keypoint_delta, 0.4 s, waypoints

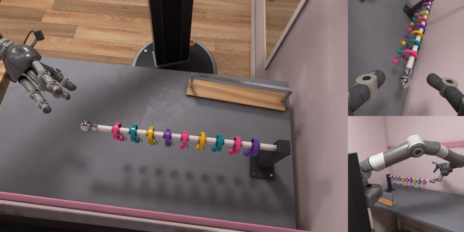R -327 691 370, 76 54 -37, 17 -71 -69, 66, tips 0 -45 175, 30 124 157, 0 44 178, -30 122 160. Base. Camera 1784, 0 92 38, 100 0 0

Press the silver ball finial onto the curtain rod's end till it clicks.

done
